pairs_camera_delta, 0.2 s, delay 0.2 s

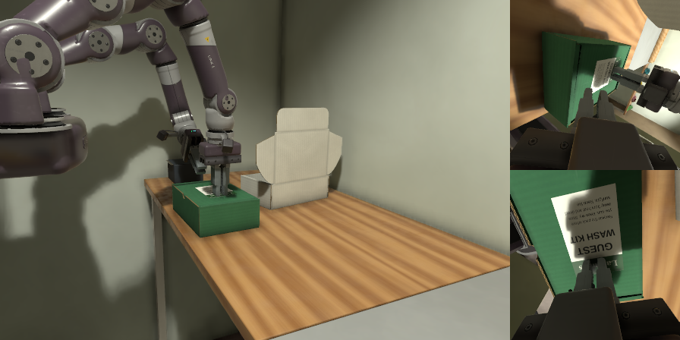R -89 51 918, -3 97 25, 89 -9 45, 10. L -158 -6 1046, 37 71 -61, 28 -70 -65, 10. Base. Camera 323, 1 -98 -20

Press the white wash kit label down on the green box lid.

R: position x=-1 y=+3 z=+0 rotation rx=+0.0 ry=-0.1 rz=+0.2 grip=+1 | L: position x=-24 y=+25 z=+53 rotation rx=+0.1 ry=+0.0 rz=+0.0 | base forward=+0 left=+0 turn_left=+0.0
